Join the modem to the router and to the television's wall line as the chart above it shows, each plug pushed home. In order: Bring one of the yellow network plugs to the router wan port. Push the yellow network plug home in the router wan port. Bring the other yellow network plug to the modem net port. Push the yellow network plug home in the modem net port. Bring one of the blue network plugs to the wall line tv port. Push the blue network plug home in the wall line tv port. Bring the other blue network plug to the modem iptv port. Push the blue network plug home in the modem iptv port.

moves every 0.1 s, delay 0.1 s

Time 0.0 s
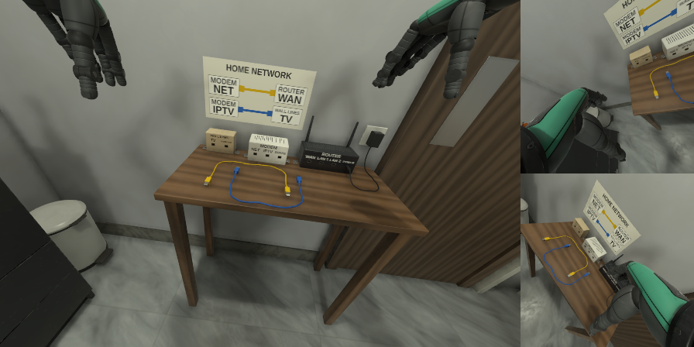C532 R565500332500600500466500594096t515488623i521606624m504606625r487607622l472604602e614516276 L443514325500600500533500406096t515512623i521394624m504394625r487393622l472396602e403504242 E479515

hold
R500497499 L500497499
R501491498e498496503 L501491498e502501504
R501484497501500500500e498490503 L501483497501500500500e503498506
R501478497e499483500 L501477497e505491503
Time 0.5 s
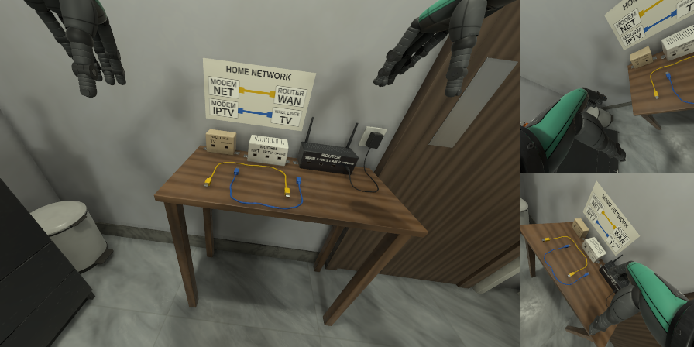C531 R564500334500600501466499594096t515488623i521606624m504606625r487607622l472604602e612519279 L442513326500600500534500406096t515512623i521394624m504394625r487393622l472396602e403509245 E479515

R501475497e497480502 L500474497e507488503
R500473498e495479503 L500473499500500501500e509486503
R499476500e497478500 L500476501e508483501
R500479500500500500500e500479497 L500480501e506483499
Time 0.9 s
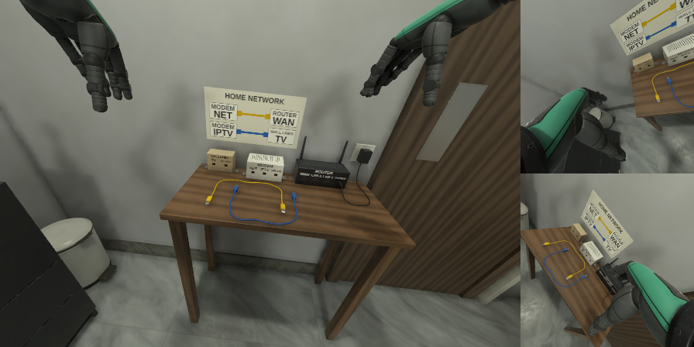C528 R562501339500600501466499594096t515488623i521606624m504606625r487607622l472604602e608521286 L440514331499600501534501406096t515512623i521394624m504394625r487393622l472396602e405513251 E479515

R500478500e499478497 L500478500e506482498
R500479500e499480498 L500479499e506483498
R500480500e499480498 L500481500e506483498
R499478501e498478498 L500478501e507481498
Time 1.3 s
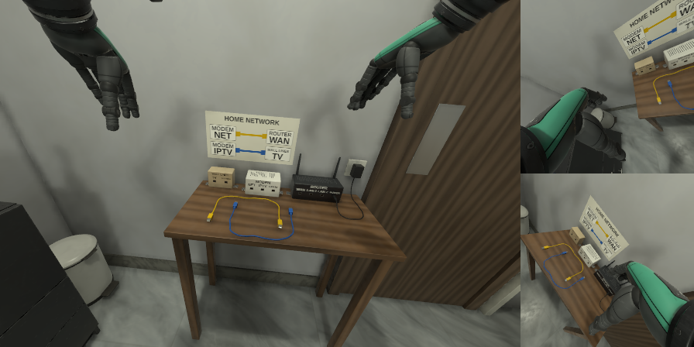C525 R559505345500600501465499594096t515488623i521606624m504606625r487607622l472604602e606525291 L438518336499600501534501406096t515512623i521394624m504394625r487393622l472396602e405518255 E479515

R499479501e498479498 L500480500e506483498
R500481500e498482499 L500481500e506485499
R500482500e499482498 L499482500e506484499
R499481501e498482499 L499480501e506483499
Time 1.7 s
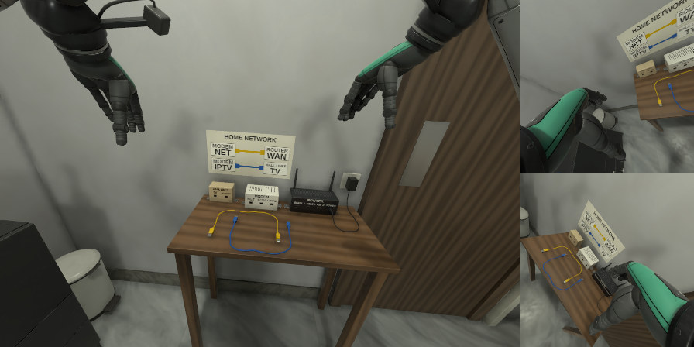C522 R557507350500600501465499594096t515488623i521606624m504606625r487607622l472604602e603527295 L435520341499600501535501406096t515512623i521394624m504394625r487393622l472396602e406522259 E479515

R500481501e497482500 L500482501e507484499
R500479501e496481501 L500480501e508484500
R499481501e496481501 L500482501499500499500e508486500
R499485501e498484499 L499486501e507488500
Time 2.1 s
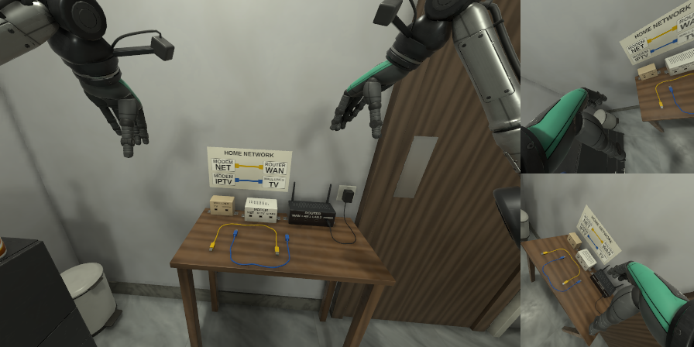C520 R554511356500600501465499594096t515488623i521606624m504606625r487607622l472604602e599532301 L433524346500600500535500406096t515512623i521394624m504394625r487393622l472396602e408528264 E479515

R499492502499500500500e497493502 L499493501e506496503
Re495499504 Le503503502
L500501501
hold
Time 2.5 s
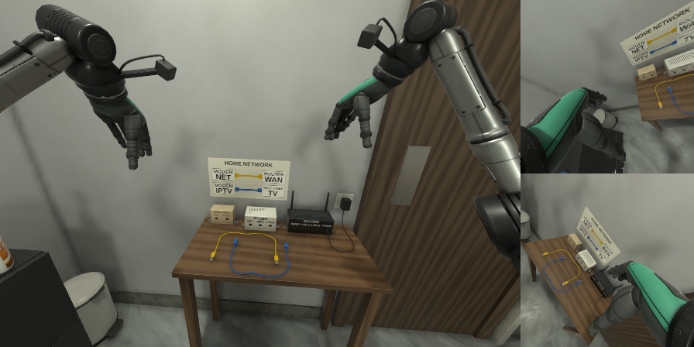C519 R554513358500600500464500593096t515488623i521606624m504606625r487607622l472604602e597534303 L432527348500600500535499406096t515512623i521394624m504394625r487393622l472396602e409531266 E479515

hold
hold
hold
Li499500500m500508500r500502501
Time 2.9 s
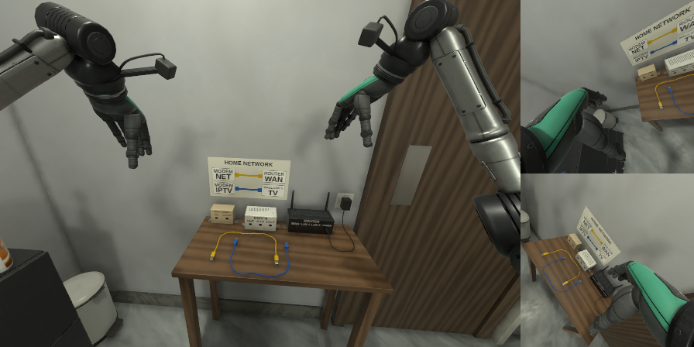C519 R554513358500600500464500593096t515488623i521606624m504606625r487607622l472604602e597533303 L432526348500600500535500406096t515512623i521394624m504394625r487393622l472396602e409530266 E479515

Li497500500m500530494r500525500l501510505
Li495500500m501553474r501555484l504540505
L500499500i495500500m502551453r502559458l507562483
Lm502529457r502537446l506551456
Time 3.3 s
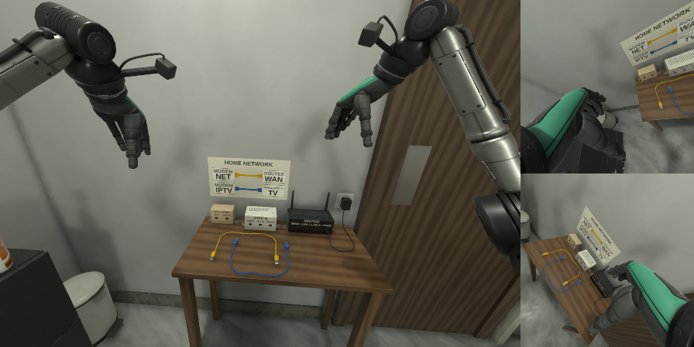C519 R554513358500600500464500593096t515488623i521606624m504606625r487607622l472604602e597533303 L432526348500600500535500406073t515512623i516395624m505453589r489455593l477451598e409530266 E479515

Lm501509476r501512463l503524456
Lm500501492r501501485l500502474
Lr500500496l500500494
Lm500500499r500500498l501500498
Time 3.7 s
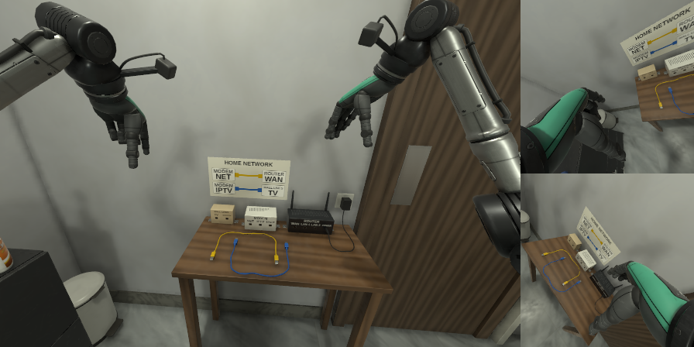C519 R554513358500600500464500593096t515488623i521606624m504606625r487607622l472604602e597533303 L432526348500600500535500406072t515512623i515395624m506456574r490460566l479462561e409530266 E479515

Lr500500499l501500498
Ll501500498
Ll500499499 B502498498
B507493492
B513487486
B518482480
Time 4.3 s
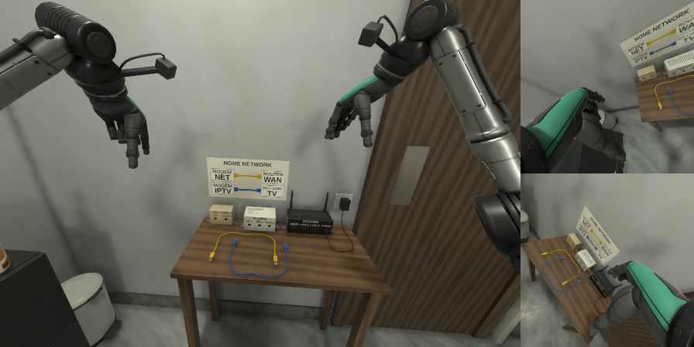C519 R554512358500600500464500593096t515488623i521606624m504606625r487607622l472604602e599533305 L432526348500600500535500406072t515512623i515395624m506456574r490460566l479461560e410530269 E479515

B523477474
B528472469
B532467465
B535464461
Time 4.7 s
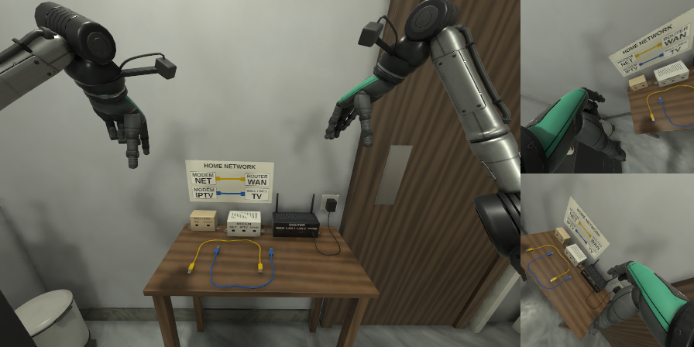C519 R554513358500600500464500593096t515488623i521606624m504606625r487607622l472604602e600533305 L433526348500600500535500406072t515512623i515395624m506456574r490460566l479461560e411530270 E479515

B536462459
B537461457
B538460457
B538461457
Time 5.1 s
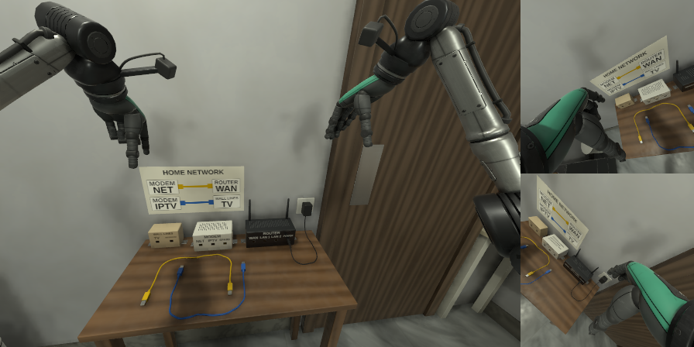C519 R554513358500600500464500593096t515488623i521606624m504606625r487607622l472604602e600533304 L433526348500600500535500406072t515512623i515395624m506456574r490460566l479461560e411530270 E479515

B536462459
B534465462
B531469466
B527473470
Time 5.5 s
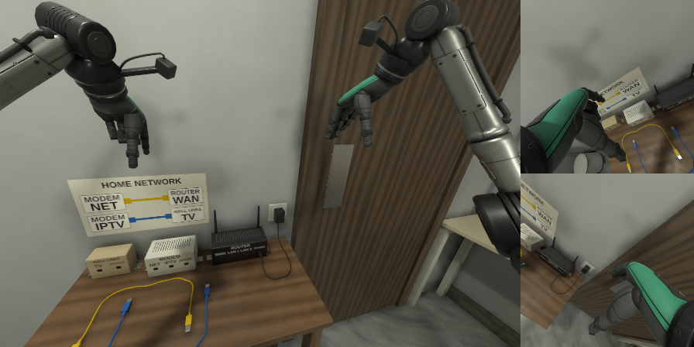C519 R554513358500600500464500593096t515488623i521606624m504606625r487607622l472604602e599533303 L432526348500600499535500406072t515512623i515395624m506456574r490460566l479461560e410530268 E479515

B522477475
B517483481
B511489488
B506495494
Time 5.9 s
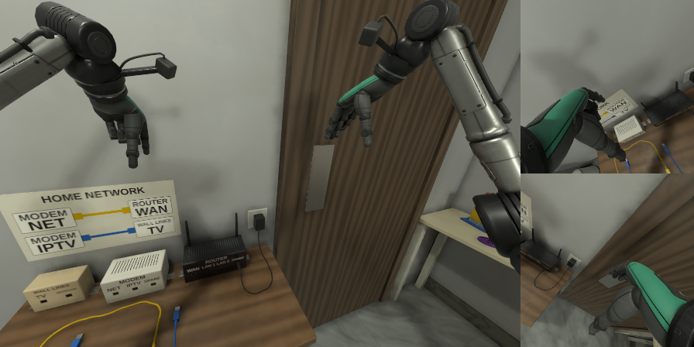C519 R554513358500600499464500593096t515488623i521606624m504606625r487607622l472604602e597533303 L432526348500600499535499406072t515512623i515395624m506456574r490460566l479461560e409530266 E479515

hold
hold
hold
hold
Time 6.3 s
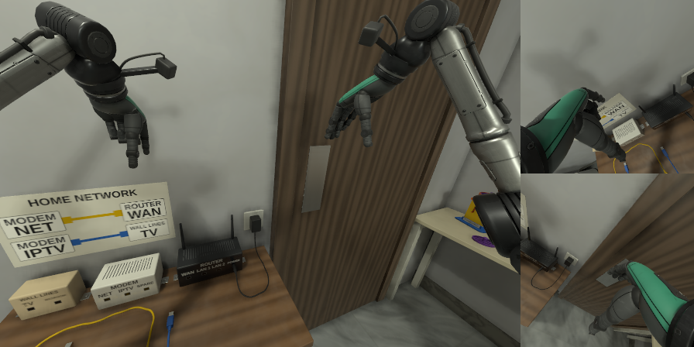C519 R554513358500600500464500593096t515488623i521606624m504606625r487607622l472604602e598533303 L432526348500600500535500406072t515512623i515395624m506456574r490460566l479461560e409530266 E479515

hold
hold
hold
hold
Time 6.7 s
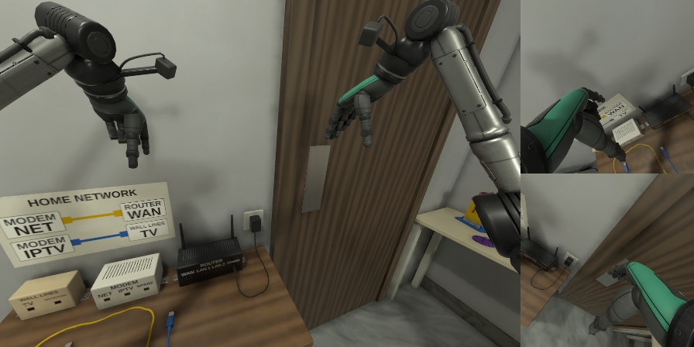C519 R554513358500600500464500593096t515488623i521606624m504606625r487607622l472604602e597533303 L432526348500600500535500406072t515512623i515395624m506456574r490460566l479461560e409530266 E479515

hold
E502501
E518512
E547532
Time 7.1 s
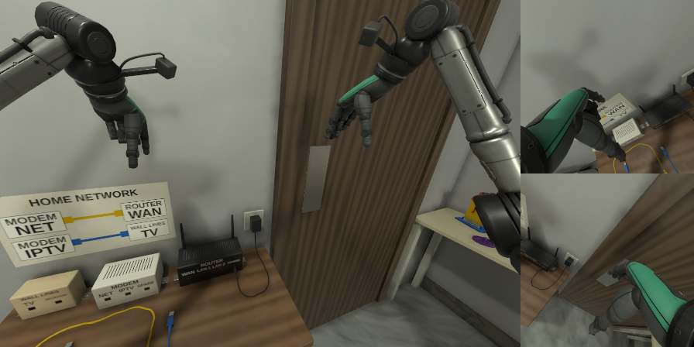C519 R554513358500600500465500594096t515488623i521606624m504606625r487607622l472604602e598533303 L433526348500600500535500406072t515512623i515395624m506456574r490460566l479461560e409530266 E480515

E582556
E612577
E629589
E631590
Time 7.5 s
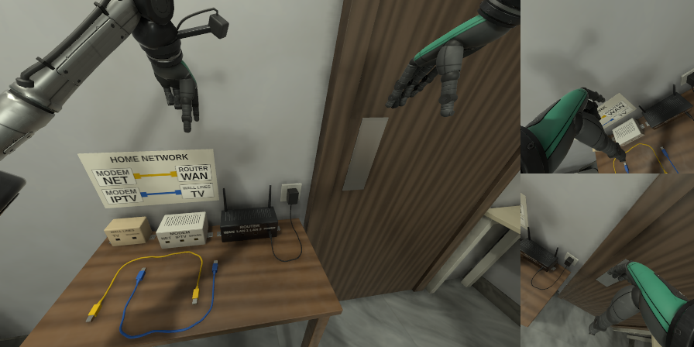C533 R595507333500600500498500600096t515488623i521606624m504606625r487607622l472604602e617528267 L477521365500600500501500400072t515512623i515395624m506456574r490460566l479461560e427525296 E499528

E616580
E586559
hold
hold
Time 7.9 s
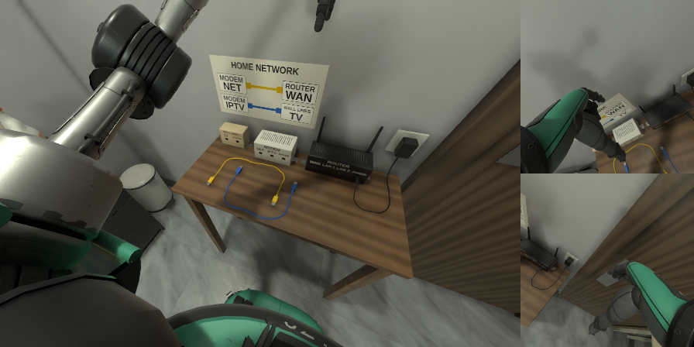C551 R632501282500600500544500590096t515488623i521606624m504606625r487607622l472604602e622522213 L542515364500600500456500410072t515512623i515395624m506456574r490460566l479461560e466519325 E526547

hold
hold
hold
hold
hold
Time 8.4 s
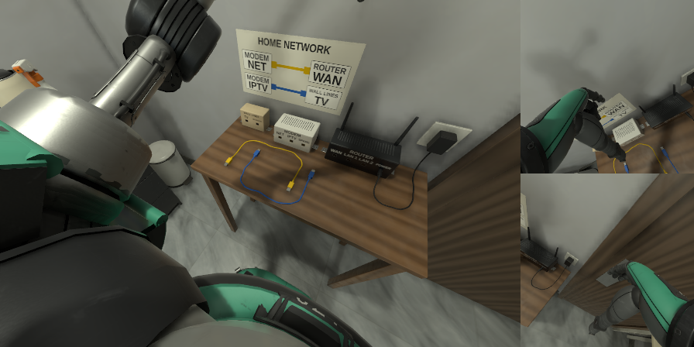C553 R635501276500600500548500588096t515488623i521606624m504606625r487607622l472604602e621521208 L548514362500600500451500413072t515512623i515395624m506456574r490460566l479461560e471518327 E529548

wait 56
L495503498499501500500t500497501i500508502
L490508495498503500500t500492502i500514502
L481515490496507501500t500489501i500516497
L473522486495510502500t500488500i500512493e466515508
L466529482493512502500t500491498i500510486e451514507
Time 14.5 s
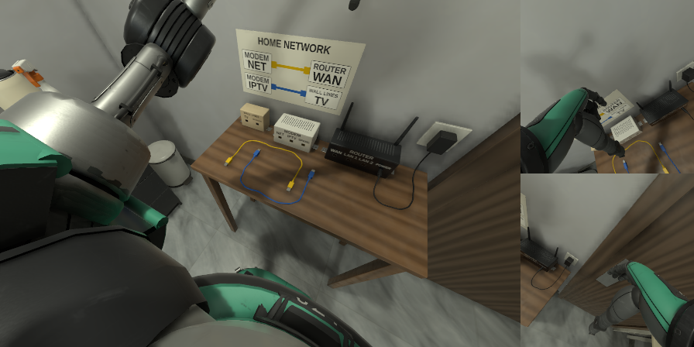C553 R635501276500600500548500588096t515488623i521606624m504606625r487607622l472604602e621521208 L541520358498600496444495417051t515501625i515413622m506456574r490460566l479461560e462524330 E529548

L460535480491514502500t500491493i501511486e447519504
L458540482491516502500t500488486i501509490e452526501
L460542488491518503500t501489485i501503496e454529496
L463545496491519503500t500490489i500502499
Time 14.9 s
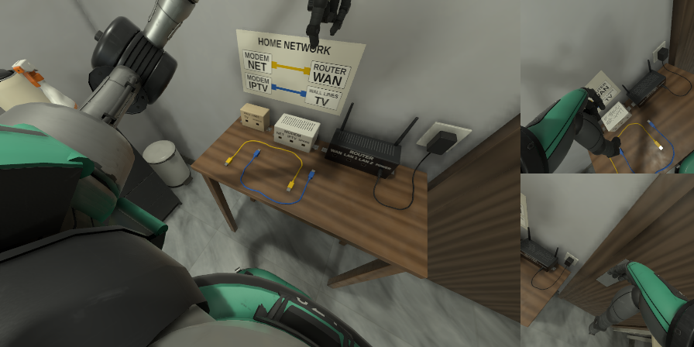C553 R635501276500600500548500588096t515488623i521606624m504606625r487607622l472604602e621521208 L525537351493599485427485433031t516486612i516425608m506456574r490460566l479461560e441533330 E529548

L465545503492519503500t499498501i501506498r500500499l500500499
L467549508493520503500t499503501i500501500r500500499
L468548512494520502500t501498498r500501500
L469549514494520500500t501494497i501504499m500500499r500500499l500500499
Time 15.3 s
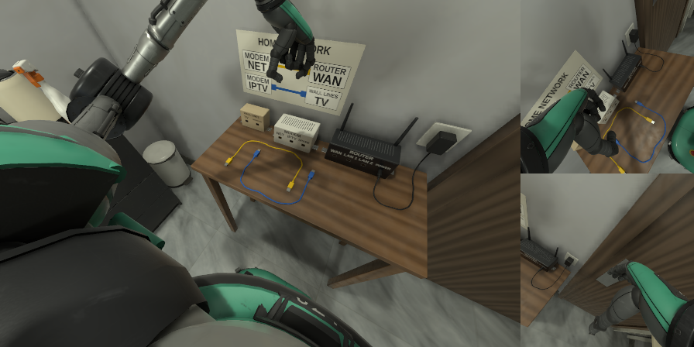C553 R635501277500600500548500588096t515488623i521606624m504606625r487607622l472604602e621521208 L512554353485597479414477455028t515485610i517427607m506456574r490460565l478461559e428543326 E529548

L469549515495520499500t500501498i500499500m500501500r500500501l501500500
L469549515495520498500t500499498i500499500
L469549514495520497500m500500501r500500501l500500501
L469549512494520495500
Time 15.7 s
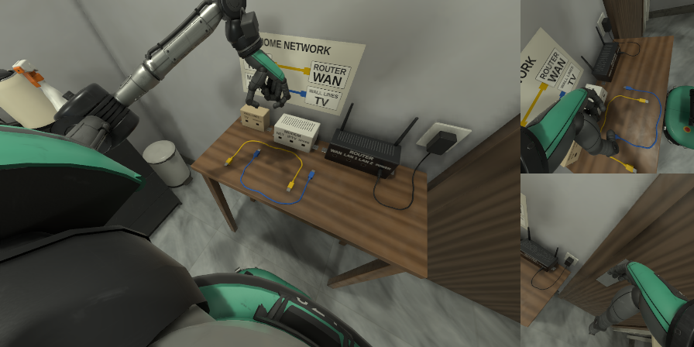C553 R635501276500600500548500588096t515488623i521606624m504606625r487607622l472604602e621521208 L499575359481595477404476483025t516482607i517426607m506457574r490460566l479461559e420550321 E529548

L467549511493520495500
L466549509492520494500
L465549507491520494500
L464549505490520494500
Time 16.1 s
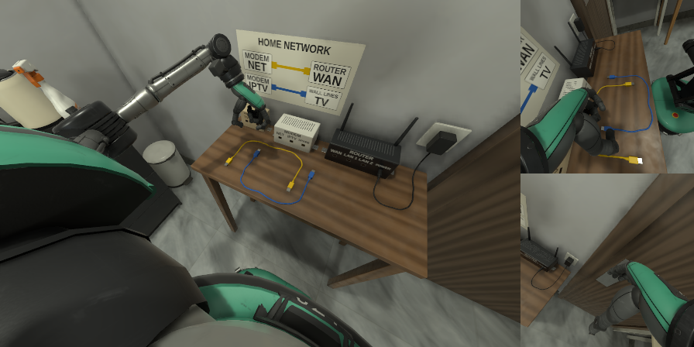C553 R635501276500600500548500588096t515488623i521606624m504606625r487607622l472604602e621521208 L485596363481594472402485514024t516480606i517426607m506456575r490460566l478461560e419556319 E529548

L465547503489520494500
L468544501490517495500
L472540501491514497500
L478532501494510498500
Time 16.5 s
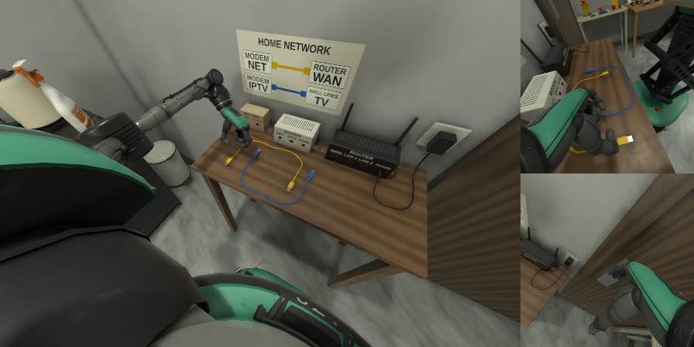C553 R635501276500600500548500588096t515488623i521606624m504606625r487607622l472604602e621521208 L470615364481590462408497540024t516480606i517426607m506456575r490460566l478461560e428561320 E529548

L485523500497506499500
L490514500
L495508500
L498503500
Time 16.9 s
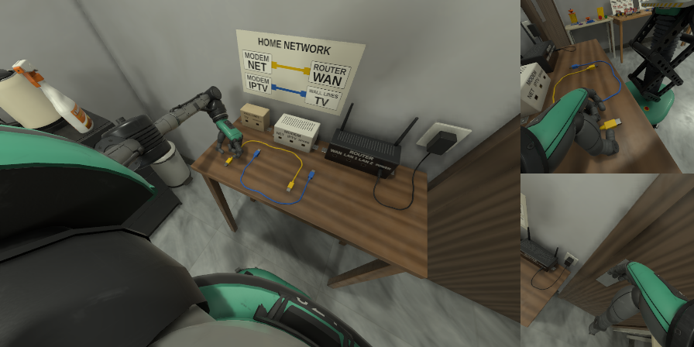C553 R635501276500600500548500588096t515488623i521606624m504606625r487607622l472604602e621521208 L464624364479589459412501547024t516480606i517426607m506456575r490460566l478461560e433563321 E529548

hold
hold
hold
L500500500
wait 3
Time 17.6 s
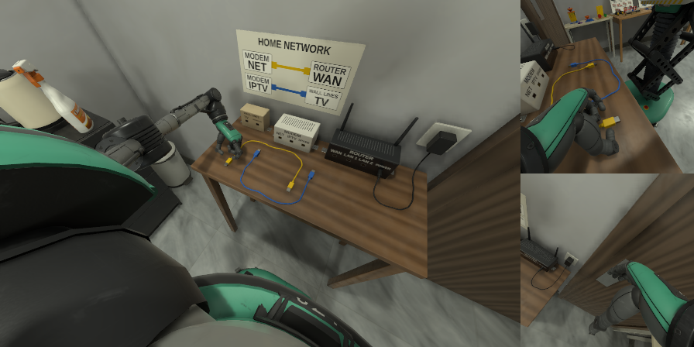C553 R635501276500600500548500588096t515488623i521606624m504606625r487607622l472604602e621521208 L464625364479589460412500547024t516480606i517426607m506456575r490460566l478461560e433563321 E529548

L500502501t500496500i500505500
L501505501500501500500
L502508500i500505500
L503510500t501497500i501505500
L502511500i501505500
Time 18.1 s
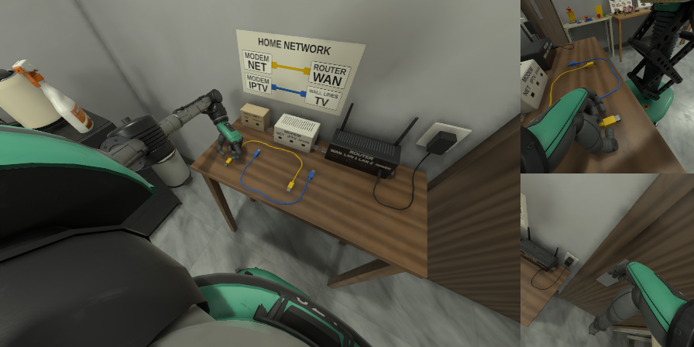C553 R635501277500600500548500588096t515488623i521606624m504606625r487607622l472604602e621521208 L465628364478589460412500548017t517476606i517432607m506456575r490460566l478461560e436563322 E529548

L500509501t501498500i501505500
L500507500t500497500i500505500
L500505500t500497500i500505500
Lt500496500i500505500
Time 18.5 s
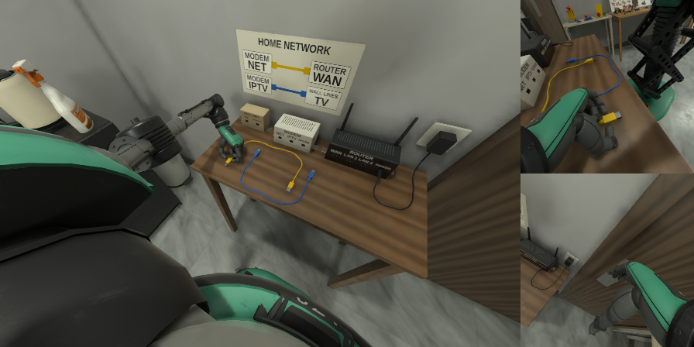C553 R635501276500600500548500588096t515488623i521606624m504606625r487607622l472604602e621521208 L465631364478589460412500547011t517473606i518437608m506457575r490460566l478461560e439564322 E529548

Lt500496500i500505500
Lt500496500i500505500
Lt500499500i500501500
Lt500499499i500502498m500500499r500500499l501500499
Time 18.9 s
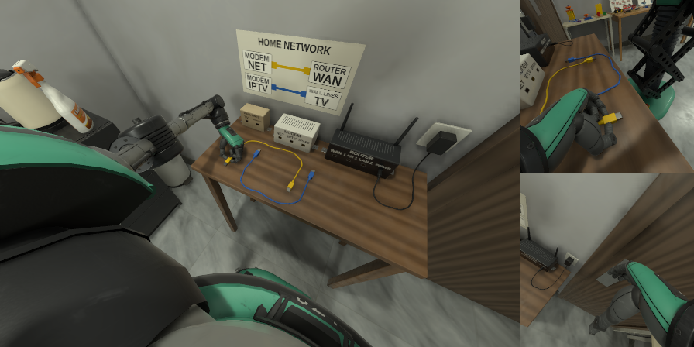C553 R635501276500600500548500588096t515488623i521606624m504606625r487607622l472604602e621521208 L465631364478589460412500547006t517470607i518441608m506457574r490460566l478461560e439564322 E529548

Lt501497498i501504497m500500497r500500497l501500497
Lt501495498i501506497
L500497500t501491496i502510495m500500497r500500497l500500497
L500494500t501487493i503514491m500500497r500500497l500500498
L503490499501497501500m500500497r500500497l501499498
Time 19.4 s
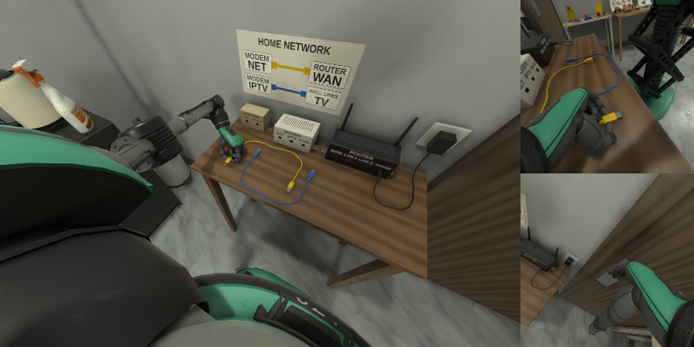C553 R635501276500600500548500588096t515488623i521606624m504606625r487607622l472604602e621521208 L465631364478589460412500548004t518468606i518441608m506456571r490460563l479461556e438564322 E529548

L507487499502493502500t501485492i503517490m500500497r500500497l501499498e476498495
L512484497503486503500m500500497r500500497l500499498e467497492
L518483495504479505500m500500497l500500498
L525484493506472507500m500500497r500499498l500500498
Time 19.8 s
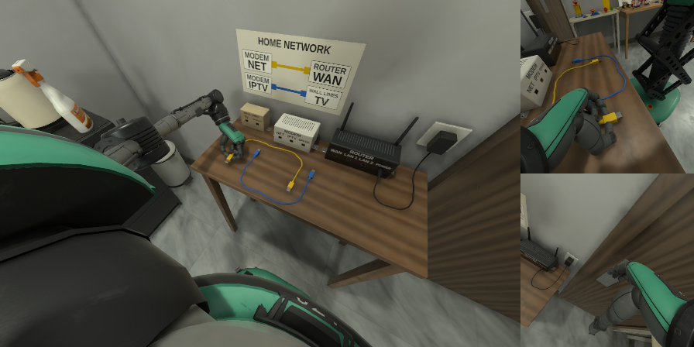C553 R635501276500600500548500588096t515488623i521606624m504606625r487607622l472604602e621521208 L469625363480590460406495534004t518468607i519441609m506456567r490460559l479460554e425563319 E529548

L531486492507467508500
L533487492506464507500m500499498r500499498l500499498
L533490492505463507500
L534493492503463507500
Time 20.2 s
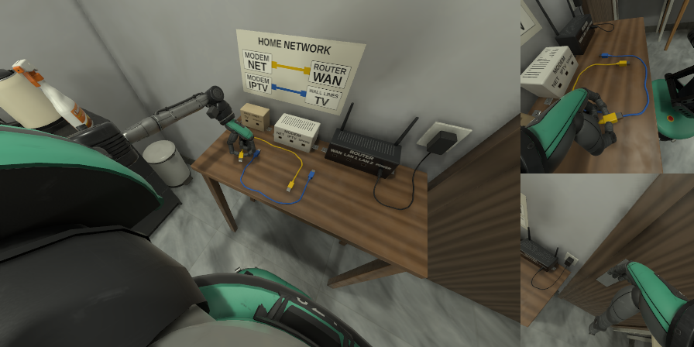C553 R635501276500600500548500588096t515488623i521606624m504606625r487607622l472604602e621521208 L482620360488591461402482487004t518468607i520441609m506456564r490459557l478459551e412560313 E529548

L534496491502464507500m500499499r499498499l500499500
L534497491501464506500
L533498491501463505500
L534498491501462503500e504501503
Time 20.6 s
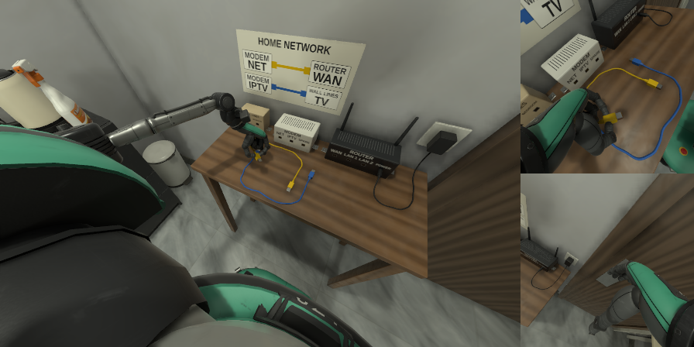C553 R635501276500600500548500588096t515488623i521606624m504606625r487607622l472604602e621521208 L496618356500591460424473440005t518468607i520441609m506455563r490458556l478458551e410559312 E529548

L534499491500462502500
L534499491500462500500
L534500490501463499500
L534501489503463499500
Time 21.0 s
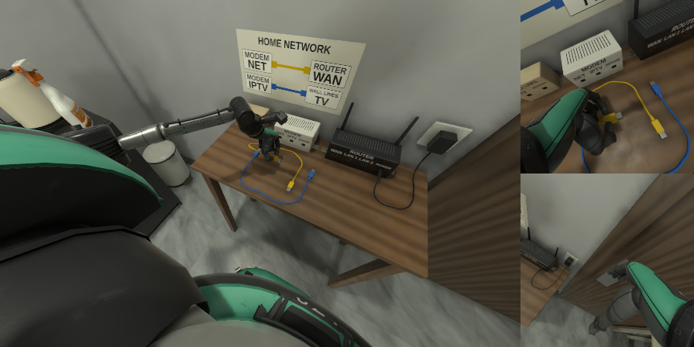C553 R635501276500600500548500588096t515488623i521606624m504606625r487607622l472604602e621521208 L511618352518592465467472410005t518467607i520441609m506455563r490457556l478458551e416564313 E529548

L534500490504463498500
L534500490505463498500
L534501490506463498500
L534502490508463499500
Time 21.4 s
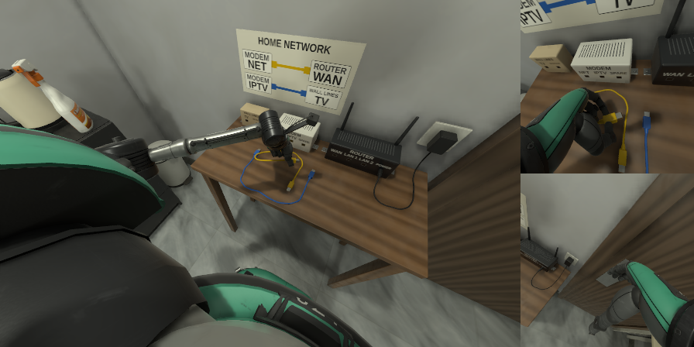C553 R635501276500600500548500588096t515488623i521606624m504606625r487607622l472604602e621521208 L526618349535592485517478404005t518467607i520441609m506455563r490457556l478458551e432575314 E529548

L534502489509464499500e561521496
L535502489510464501500e568516492
L535502490511464502500e573511487
L534504491510467502500e571505484
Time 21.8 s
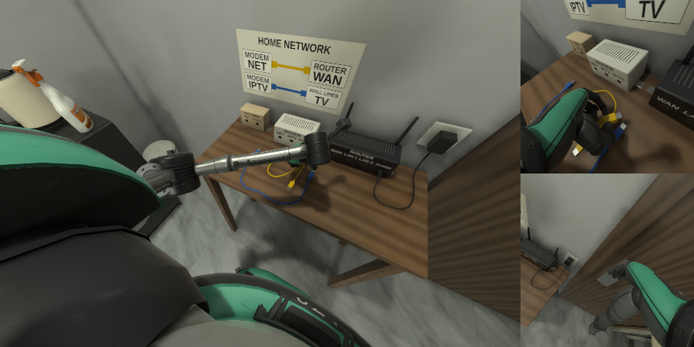C553 R635501276500600500548500588096t515488623i521606624m504606625r487607622l472604602e621521208 L541619346536592516563489423005t518467607i520441609m506455563r490457556l478458551e459582310 E529548

L531506494509472503500
L527508498507480503500
L523509501505487501500
L516510503502493500500
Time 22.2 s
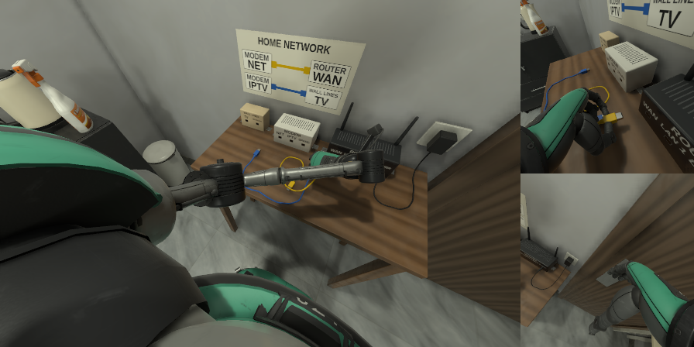C553 R635501276500600500548500588096t515488623i521606624m504606625r487607622l472604602e621521208 L553621345523590538586500450005t518467607i520441609m506455563r490457556l478458551e482580303 E529548

L511508504
L507505504
L504503502e503495502
hold
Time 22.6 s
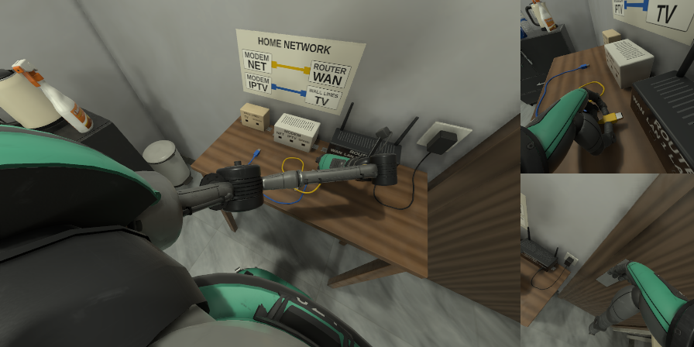C553 R635501276500600500548500588096t515488623i521606624m504606625r487607622l472604602e621521208 L557624347521589540588500453005t518467607i520441609m506455563r490457556l478458551e487578302 E529548

hold
hold
hold
hold
L501499504500499500500t502489494i502514491
